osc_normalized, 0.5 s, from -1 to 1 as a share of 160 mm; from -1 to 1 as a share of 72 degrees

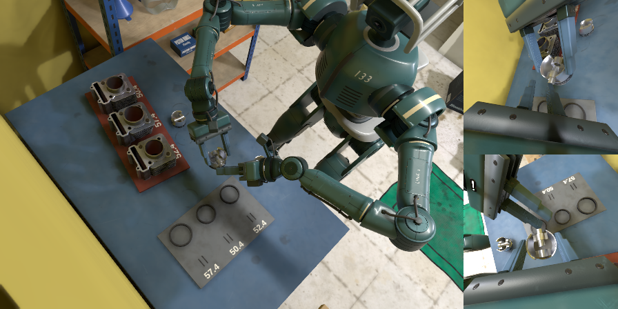R 521 2 956, -1 59 -81, 100 0 -2, 56. L 530 50 956, 64 -57 -52, -70 -14 -70, 22. Base. Camera 834 380 1866, -34 -35 -87, -85 51 13

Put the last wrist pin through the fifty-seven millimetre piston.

[0.000, 0.000, 0.000, 0.000, 0.000, 0.000, 0.15, -0.009, -0.076, 0.007, 0.064, 0.002, -0.066, 0.59, 0.000, 0.000, 0.000]
